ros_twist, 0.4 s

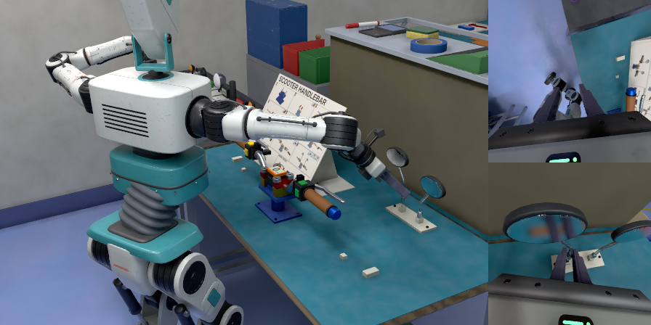R 497 -585 78, 45 -55 -71, -74 -67 4, 15. L 351 288 248, -6 -17 -98, 79 -61 6, 49. Base. Camera -1081 -1136 930, 73 54 -41, 57 -82 -5

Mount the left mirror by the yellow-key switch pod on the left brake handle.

right_twist: {linear: {x: -0.047, y: 0.096, z: 0.079}, angular: {x: 0.02, y: 0.03, z: 0.00}}
right_gripper: {position: 0.000}
left_twist: {linear: {x: 0.000, y: 0.000, z: 0.000}, angular: {x: 0.00, y: 0.00, z: 0.00}}
left_gripper: {position: 0.049}
cmd_vel: {linear: {x: 0.000, y: 0.000}, angular: {z: 0.000}}
